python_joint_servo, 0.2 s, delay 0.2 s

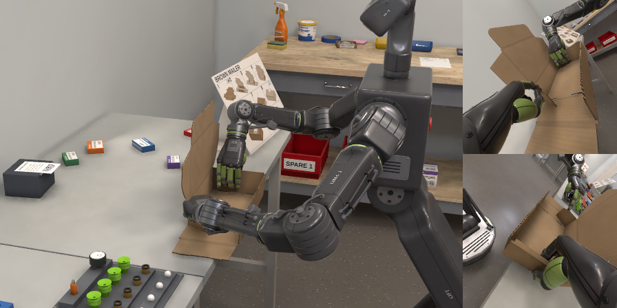R joints 42 33 -41 93 78 -85 -53, 455 -130 882, 2 -6 -100, -4 100 -6, 4, tips 16 31 123, 20 49 125, 5 51 124, -13 50 121, -28 86 110. L joints 35 65 -57 105 122 -24 -65, 458 185 898, 26 -40 -88, -46 75 -48, 0, tips 33 -78 94, 28 -103 123, 5 -40 64, -10 -38 59, -22 -37 54. Torso joints 450. Base. Camera -28 1659 1704, 25 -90 -36, -96 -27 1
right.servo_j([0.734, 0.583, -0.720, 1.623, 1.359, -1.478, -0.925])
right.gripper.move(0.004)
right.move_thumb(0.016, 0.031, 0.123)
right.move_index(0.020, 0.049, 0.125)
right.move_middle(0.005, 0.051, 0.124)
right.move_ring(-0.013, 0.050, 0.121)
right.move_little(-0.028, 0.086, 0.110)
left.servo_j([0.609, 1.140, -1.002, 1.831, 2.138, -0.419, -1.139])
left.gripper.move(0.000)
left.move_thumb(0.033, -0.078, 0.094)
left.move_index(0.028, -0.103, 0.123)
left.move_middle(0.005, -0.040, 0.064)
left.move_ring(-0.010, -0.038, 0.059)
left.move_little(-0.022, -0.037, 0.054)
torso.move(0.450)
base.move(0.000, 0.000, 0.000)

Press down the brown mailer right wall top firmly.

right.servo_j([0.698, 0.599, -0.688, 1.608, 1.396, -1.442, -0.972])
right.gripper.move(0.000)
right.move_thumb(0.017, 0.045, 0.118)
right.move_index(0.020, 0.037, 0.120)
right.move_middle(0.005, 0.047, 0.123)
right.move_ring(-0.013, 0.049, 0.121)
right.move_little(-0.027, 0.089, 0.110)
left.servo_j([0.730, 1.185, -1.120, 1.982, 1.916, -0.384, -0.861])
left.move_little(-0.021, -0.037, 0.054)
